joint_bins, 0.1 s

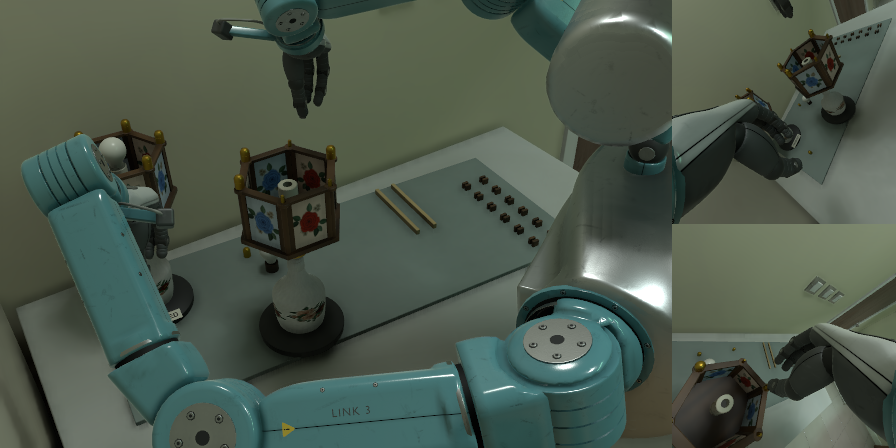R joints 137 -2 -120 61 107 -108 125, 545 -100 431, 4 0 -100, 21 -98 1, 24, tips 15 28 125, 24 66 125, 7 66 126. L joints 84 36 -40 76 84 -93 -26, 579 220 355, 0 0 -100, -50 87 0, 34, tips 15 -22 124, 24 -71 125, 7 -71 125. Torso joints 297. Base. Camera 2 682 927, 43 -67 -60, -86 -51 -5

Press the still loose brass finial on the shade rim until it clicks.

125 129 136 128 118 132 118 63 128 128 128 128 128 128 128 128 128 128 128 128 128 128 128 128 90 128 128 128 128 128 128 128 128 128 128 128 128 128
